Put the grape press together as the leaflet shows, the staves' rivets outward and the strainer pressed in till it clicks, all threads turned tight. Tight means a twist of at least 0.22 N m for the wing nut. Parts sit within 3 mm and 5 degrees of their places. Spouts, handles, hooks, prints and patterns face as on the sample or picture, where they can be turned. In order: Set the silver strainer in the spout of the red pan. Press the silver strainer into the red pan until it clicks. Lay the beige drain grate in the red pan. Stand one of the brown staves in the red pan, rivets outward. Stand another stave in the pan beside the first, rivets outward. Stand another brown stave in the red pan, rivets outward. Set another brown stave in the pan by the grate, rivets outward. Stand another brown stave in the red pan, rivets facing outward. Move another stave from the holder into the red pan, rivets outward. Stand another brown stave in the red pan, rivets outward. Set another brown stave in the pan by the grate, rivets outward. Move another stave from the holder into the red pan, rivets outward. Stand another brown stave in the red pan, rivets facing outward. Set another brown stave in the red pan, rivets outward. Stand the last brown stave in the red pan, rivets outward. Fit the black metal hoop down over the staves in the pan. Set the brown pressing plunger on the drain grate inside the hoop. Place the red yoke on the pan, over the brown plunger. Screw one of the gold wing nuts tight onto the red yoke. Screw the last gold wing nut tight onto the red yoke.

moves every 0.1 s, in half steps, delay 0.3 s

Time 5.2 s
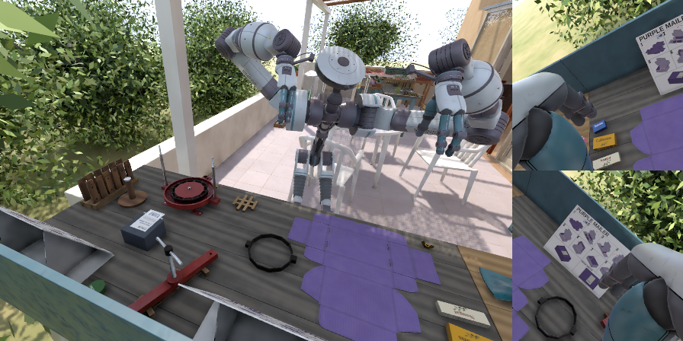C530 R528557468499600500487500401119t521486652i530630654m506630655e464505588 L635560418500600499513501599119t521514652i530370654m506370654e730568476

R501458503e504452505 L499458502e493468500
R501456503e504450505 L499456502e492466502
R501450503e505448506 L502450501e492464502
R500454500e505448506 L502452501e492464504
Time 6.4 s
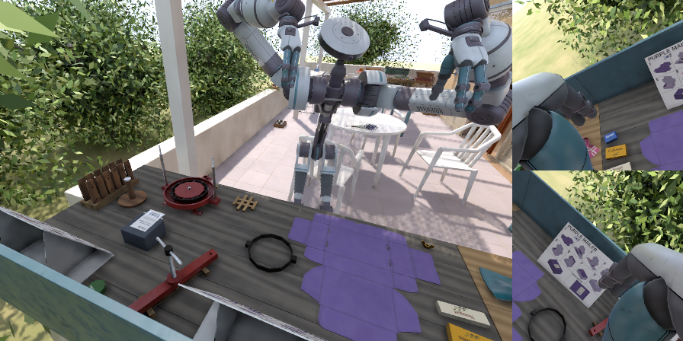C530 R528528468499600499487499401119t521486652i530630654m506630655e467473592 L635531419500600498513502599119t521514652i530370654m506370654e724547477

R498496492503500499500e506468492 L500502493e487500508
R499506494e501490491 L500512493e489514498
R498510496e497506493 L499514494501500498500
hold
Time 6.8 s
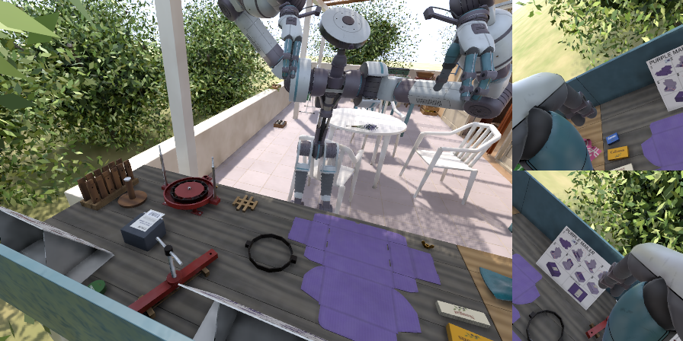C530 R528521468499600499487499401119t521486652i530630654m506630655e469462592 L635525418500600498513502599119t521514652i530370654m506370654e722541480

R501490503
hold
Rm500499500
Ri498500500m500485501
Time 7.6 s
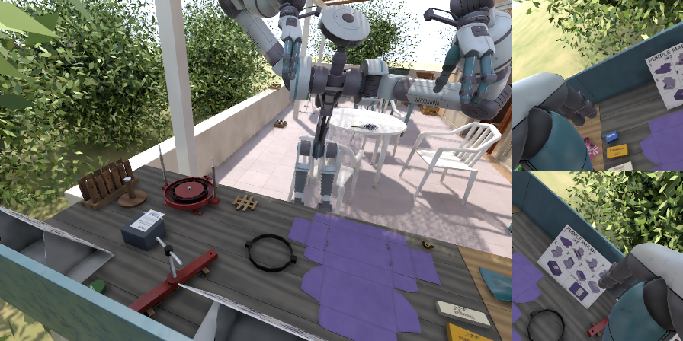C530 R528522467500600500487500401119t521486652i530630654m506627655e469461591 L635526418500600500513500599119t521514652i530370654m506370654e720543479

Rm501494482
Rm500498492
Rm500500494
hold
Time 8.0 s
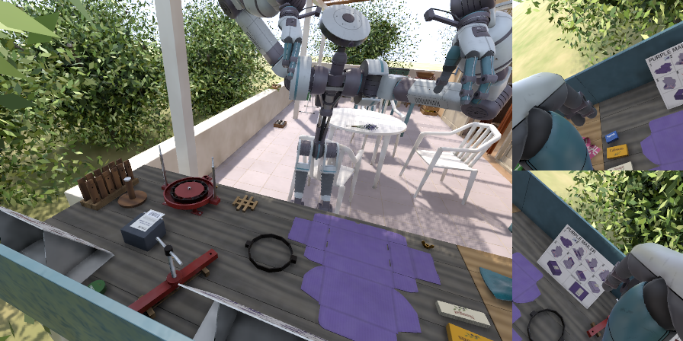C530 R528522467500600500487500401085t521486652i522629653m508555602e469461591 L635526417500600500513500599119t521514652i530370654m506370654e720543479

R498498499
R497496498498500499500
R493494495497500498500
R488494492498500496500
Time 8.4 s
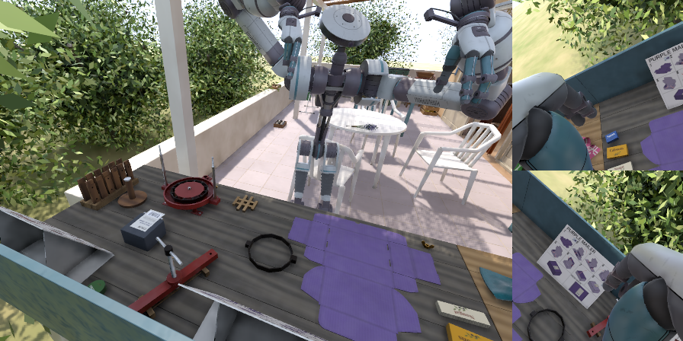C530 R528522467500600500487500401085t521486652i522629653m508554594e469461591 L635526417500600500513500599119t521514652i530370654m506370654e720543479

R485492490496498495500e477524498
R480492486495498494500e470532498
R475490483493498493500e467536499
R472488481491498492500e467538499
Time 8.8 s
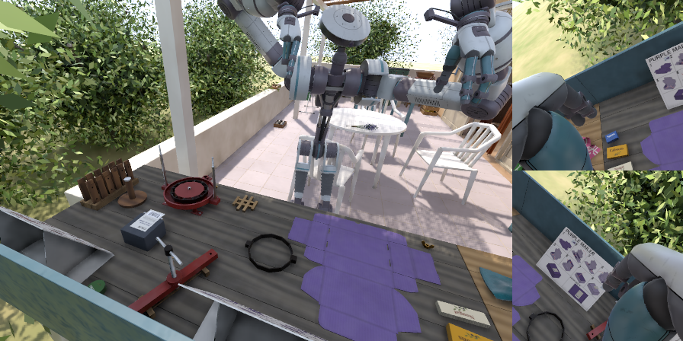C530 R527521466501600499487499401085t521486652i522629653m508554593e468462591 L635526417500600500513500599119t521514652i530370654m506370654e720543479

R468488480492498490500e464544499
R460488480492500490500e461550500
R454488478491500489500e460556502
R450490478489500488500e458560505
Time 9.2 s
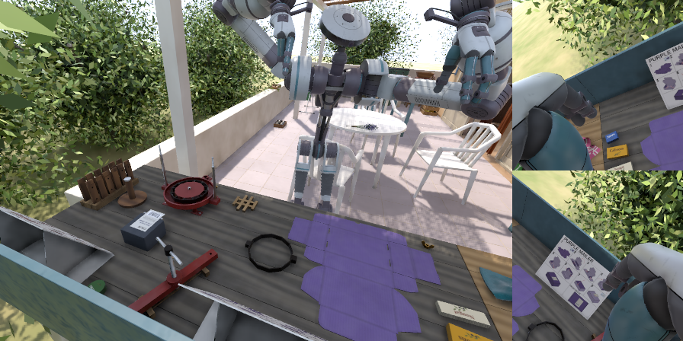C530 R522519462506600494488495401085t521486652i522629653m508554593e461469591 L635526417500600500513500599119t521514652i530370654m506370654e720543479

R443492477489500488500e458564505
R435494477487502486500e457572506
R427498476486504488500e458576508
R420502479486504488500e460582509
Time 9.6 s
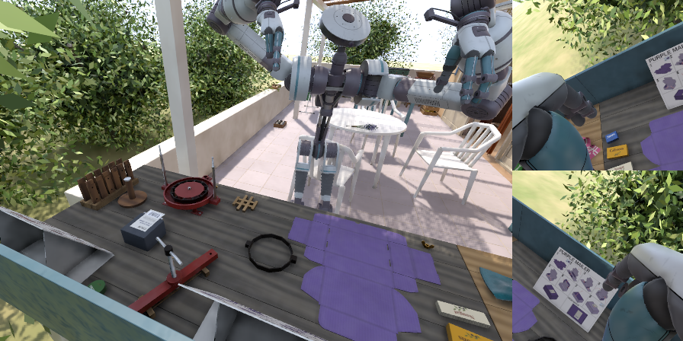C530 R515517458513599489488491401085t521486652i522629653m508554593e453481591 L635526417500600500513500599119t521514652i530370654m506370654e720543479

R414504480487504486500e460586512
R409514483487506486500e464588514
R401518488487508486500e467592516
R395526490487510486500e470598518
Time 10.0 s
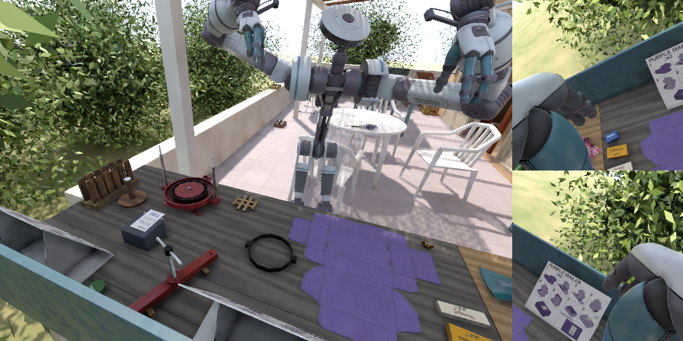C530 R499516452523595479485482403085t521486652i522629653m508554593e444496592 L635526417500600500513500599119t521514652i530370654m506370654e720543479

R391532493487510486500e475600519
R387538498489512488500e480598522
R387546502489514488500e484598523
R385554508489514488500
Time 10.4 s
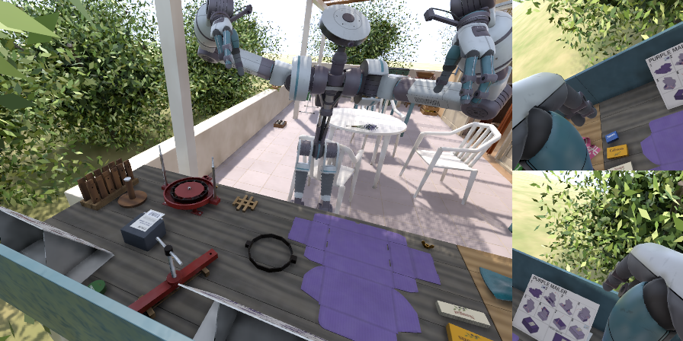C530 R479519448532590470478476405085t521486652i522629653m508554593e437516595 L635526417500600500513500599119t521514652i530370654m506370654e720543479

R383564514491514489500
R384570520492516490500
R388576522494516491500e503594531
R391580527495516489500e507588532
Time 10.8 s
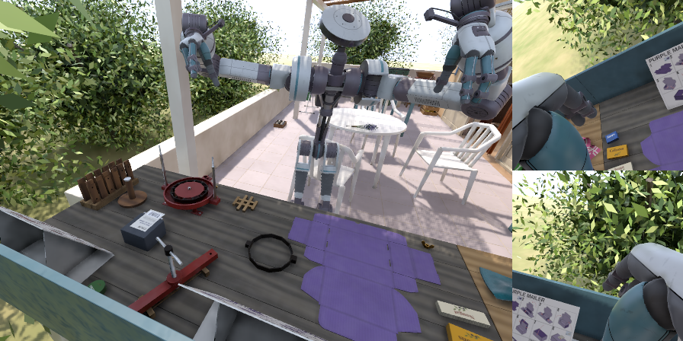C530 R455529448537584460467471410085t521486652i522629653m508554593e434536600 L635526417500600500513500599119t521514652i530370654m506370654e720543479

R395586532497518491500e512586532
R401590538497518491500e514584532
R408588541497516493500e517578531
R416594544499516494500e519572532
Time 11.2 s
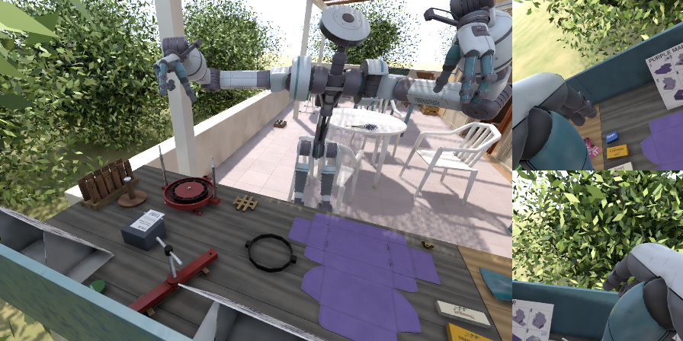C530 R431544452539578452456470416085t521486652i522629653m508554593e434556606 L635526417500600500513500599119t521514652i530370654m506370654e720543479

R422588543499516494500
R428588545500514493500
R437584546500514493500
R445580545502514494500
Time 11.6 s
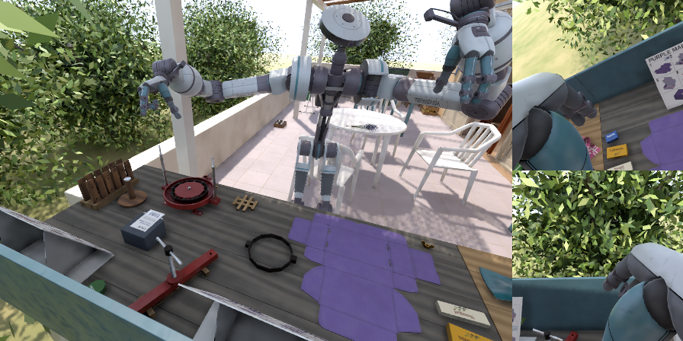C530 R411563460537575445444471422085t521486652i522629653m508554593e438573613 L635526417500600500513500599119t521514652i530370654m506370654e720543479

R452576542502512497500
R459568538502510497500
R466560535502508497500
R471550531502508497500
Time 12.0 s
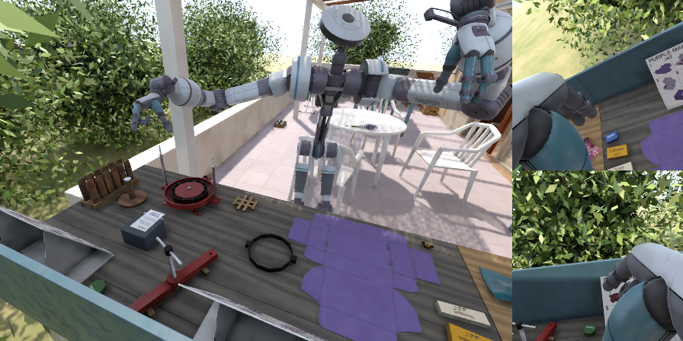C530 R397581470536573442435475428085t521486652i522629653m508554593e442586618 L635526417500600500513500599119t521514652i530370654m506370654e720543479

R479542527501506498500
R486532520501504498500
R491522513501504498500
R494510505
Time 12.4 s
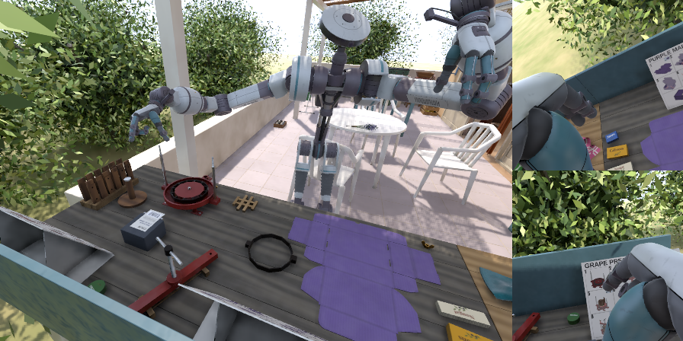C530 R389594477534573440430477432085t521486652i522629653m508554593e446594622 L635526417500600500513500599119t521514652i530370654m506370654e720543479

hold
hold
hold
hold
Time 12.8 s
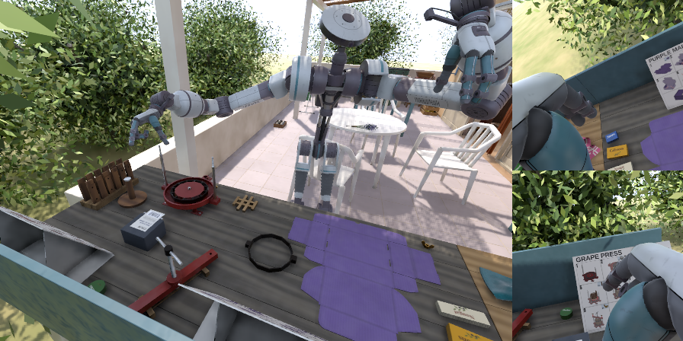C530 R387598480533573440428478434085t521486652i522629653m508554593e448597623 L635526417500600500513500599119t521514652i530370654m506370654e720543479

hold
R506504519t500503501i499490502
R514508539t500506501i499487502e521520534
R526514564499502497500t500509501i500485501e534534550
R532514583499502494500t500510500i500488500e546544561
R538520597500502490500t500510500i500489500e557550569
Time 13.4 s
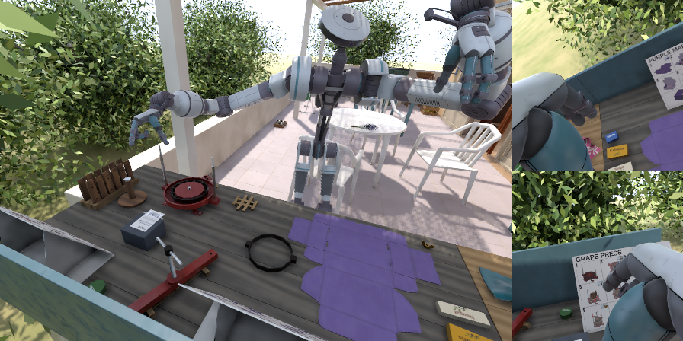C530 R387599481533573440428478434084t521487652i522628653m508554593e449597624 L635526417500600500513500599119t521514652i530370654m506370654e720543479

R539524602498504489500t500511500i500489500e563548570
R539528602497504486500t500511500i500489500
R539534602497504486500t500511500i500489500
R539540598499502487500t499511500i500489500
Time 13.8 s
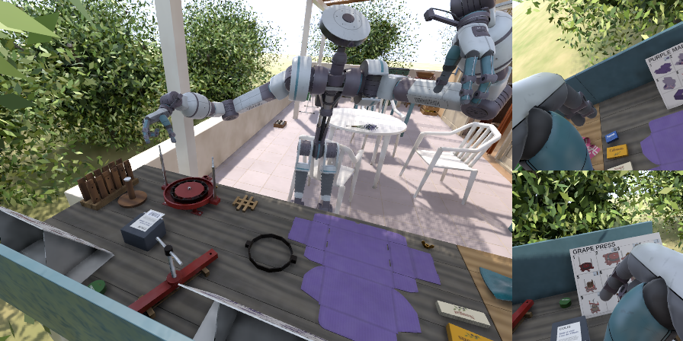C530 R394602497534571439426481436063t522499653i521610654m508554593e458606636 L635526417500600500513500599119t521514652i530370654m506370654e720543479

R537548594499502487500t500512500i501489500
R533560589499502487500t500511500i500495500
R531574582497504486500t500510500i500496500
R526588564496504488500t500499500i500499500
